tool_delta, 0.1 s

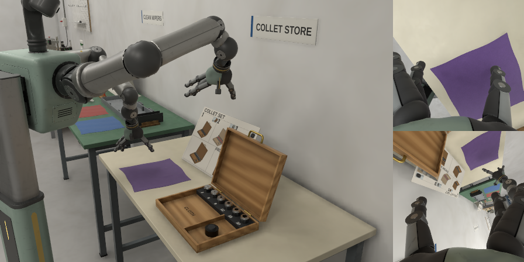R 63 330 1321, -13 79 59, -99 -11 -7, 126, tips 0 -76 145, 23 103 129, 0 74 147, -23 103 129. L -301 692 1659, 3 94 34, 100 -1 -7, 126, tips 0 76 145, 23 -103 129, 0 -74 147, -23 -102 129. Base. Camera 788, 0 34 94, 100 1 0

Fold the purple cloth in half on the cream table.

R484511547491486476500t500500500i500500500r500500500 L500500500t500500500i500501500m500500500r500501500 B500500500
